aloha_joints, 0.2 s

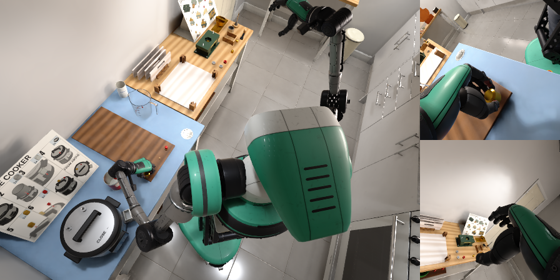R joints 83 35 -28 103 55 -90 24, 519 -146 1506, 47 18 -86, 81 30 51, 77, tips 15 1 124, 21 92 126, 4 93 125, -13 93 121, -27 93 108. L joints -29 28 29 97 74 -83 -94, 230 406 850, 0 1 -100, -39 92 1, 23, tips 16 -27 124, 21 -65 125, 3 -66 126, -12 -60 121, -28 -62 109. Torso joints 420. Base. Camera -162 290 1986, 43 -19 -88, -18 -98 13
[-0.512, 0.491, 0.506, 1.693, 1.296, -1.443, -1.637, 0.24, 0.016, -0.027, 0.124, 0.021, -0.065, 0.125, 0.003, -0.066, 0.126, -0.012, -0.060, 0.121, -0.028, -0.062, 0.109, 1.453, 0.608, -0.485, 1.791, 0.964, -1.573, 0.411, 0.80, 0.015, 0.001, 0.124, 0.021, 0.092, 0.126, 0.004, 0.093, 0.125, -0.013, 0.093, 0.121, -0.027, 0.093, 0.108, 0.420, 0.000, 0.000, 0.000]

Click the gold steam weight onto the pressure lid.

[-0.605, 0.472, 0.646, 1.831, 1.339, -1.477, -1.511, 0.09, 0.017, -0.044, 0.119, 0.021, -0.055, 0.122, 0.004, -0.059, 0.124, -0.012, -0.060, 0.121, -0.027, -0.062, 0.109, 1.452, 0.609, -0.484, 1.793, 0.965, -1.574, 0.412, 0.79, 0.015, 0.001, 0.124, 0.021, 0.092, 0.125, 0.004, 0.093, 0.125, -0.013, 0.092, 0.122, -0.028, 0.094, 0.108, 0.420, 0.000, 0.000, 0.000]
